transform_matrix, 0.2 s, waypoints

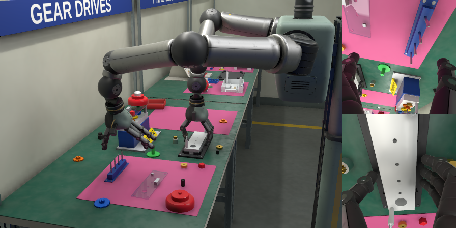R 426 4 32, -1 0 -100, -100 0 1, 71, tips 0 -46 145, 23 44 147, 0 44 147, -23 44 147. L 617 305 107, -6 -26 -96, 99 10 -9, 126, tips 0 76 145, 23 -103 129, 0 -74 147, -23 -103 129. Base. Camera 115 1469 642, 26 -91 -32, -96 -27 -1
right matrix: 0.002 -1.000 -0.012 0.426 -1.000 -0.002 -0.004 0.004 0.004 0.012 -1.000 0.032; gripper: 0.071; thumb: 0.000 -0.046 0.145; index: 0.023 0.044 0.147; middle: 0.000 0.044 0.147; ring: -0.023 0.044 0.147
left matrix: -0.119 0.991 -0.060 0.617 0.961 0.099 -0.259 0.305 -0.251 -0.088 -0.964 0.107; gripper: 0.126; thumb: 0.000 0.076 0.145; index: 0.023 -0.103 0.129; middle: 0.000 -0.074 0.147; ring: -0.023 -0.103 0.129
base: 0.000 0.000 0.000

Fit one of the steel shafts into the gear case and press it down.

right matrix: 0.002 -1.000 -0.012 0.426 -1.000 -0.002 -0.003 0.004 0.003 0.012 -1.000 0.032; gripper: 0.072; thumb: 0.000 -0.045 0.145; index: 0.023 0.043 0.147; middle: 0.000 0.043 0.147; ring: -0.023 0.043 0.147
left matrix: -0.211 0.977 -0.038 0.633 0.970 0.204 -0.132 0.325 -0.121 -0.065 -0.990 0.123
